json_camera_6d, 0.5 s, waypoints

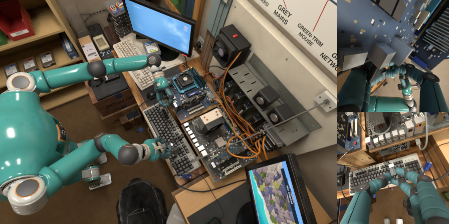R -8 158 813, 56 4 83, 30 92 -25, 0, tips 0 -10 145, 12 13 146, -12 0 144. L -4 -28 905, 28 95 11, 62 -10 -78, 0, tips 0 11 131, 12 -4 132, -12 2 129. Base. Camera 1776, 2 -42 -91
{"right": {"position": [-0.008, 0.158, 0.813], "rotation": [0.772, -0.390, -0.502, 0.303, 0.920, -0.247], "gripper": 0.000, "thumb": [0.000, -0.010, 0.145], "index": [0.012, 0.013, 0.146], "middle": [-0.012, 0.000, 0.144]}, "left": {"position": [-0.004, -0.028, 0.905], "rotation": [0.732, -0.285, 0.619, 0.620, -0.097, -0.778], "gripper": 0.000, "thumb": [0.000, 0.011, 0.131], "index": [0.012, -0.004, 0.132], "middle": [-0.012, 0.002, 0.129]}, "base": [0.000, 0.000, 0.000]}

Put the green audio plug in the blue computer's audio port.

{"right": {"position": [-0.007, 0.158, 0.814], "rotation": [0.773, -0.390, -0.501, 0.303, 0.920, -0.247], "gripper": 0.000, "thumb": [0.000, 0.009, 0.135], "index": [0.012, -0.002, 0.140], "middle": [-0.012, -0.009, 0.139]}, "left": {"position": [-0.004, -0.028, 0.906], "rotation": [0.732, -0.288, 0.617, 0.619, -0.096, -0.779], "gripper": 0.000, "thumb": [0.000, 0.003, 0.126], "index": [0.012, 0.005, 0.127], "middle": [-0.012, 0.004, 0.128]}, "base": [0.000, 0.000, 0.000]}
